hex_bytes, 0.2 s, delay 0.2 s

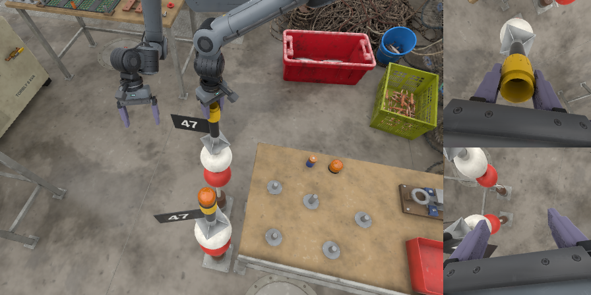R -286 698 521, 5 90 -43, -100 0 -10, 94. L -41 698 567, -1 100 0, -78 0 -63, 50. Base. Camera 1808, -1 86 51, 100 1 0

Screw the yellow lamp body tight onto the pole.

8008008008008008000008018008008027F3CDB88E800800800
